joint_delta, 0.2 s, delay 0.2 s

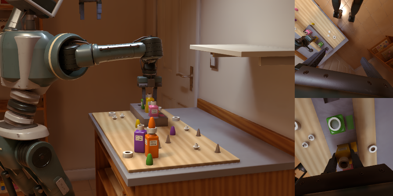R joints 99 46 -108 93 -84 78 -8, 499 -245 962, 1 0 -100, 80 -60 0, 39. L joints 156 5 -130 62 -22 104 -139, 412 60 1359, 0 0 -100, 0 100 0, 110. Torso joints 424. Base. Camera -931 -1433 1320, 75 63 -18, 64 -77 0

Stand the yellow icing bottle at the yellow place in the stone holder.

R489499497498493489501496 B500500500
